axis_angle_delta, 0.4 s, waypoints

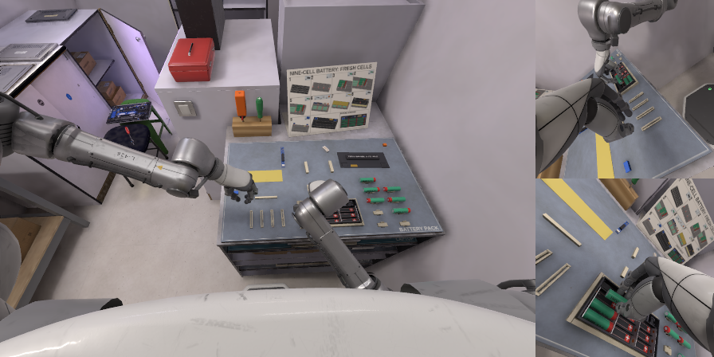R 447 -194 70, -13 -18 -98, 99 -3 -13, 12, tips 16 36 134, 26 64 135, 7 64 135, -11 47 60. L 444 69 147, 0 0 -100, 2 100 0, 12, tips 16 -36 134, 25 -65 135, 6 -65 135, -11 -44 71. Base. Camera 125 -1 750, 55 -3 -84, -4 -100 0

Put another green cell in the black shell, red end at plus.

right position: 0.0 0.8 -0.4; rotation: 0.45 0.80 0.39 0.4; gripper: 0.0; thumb: 0.0 1.3 -0.4; index: -0.1 -0.7 -0.3; middle: 0.0 -0.6 -0.2; ring: 0.0 0.0 0.0
left position: 0.0 -0.1 0.0; thumb: 0.0 -0.1 -0.1; index: 0.0 0.0 0.0; ring: 0.0 0.0 -0.1
base: 0.0 0.0 0.0
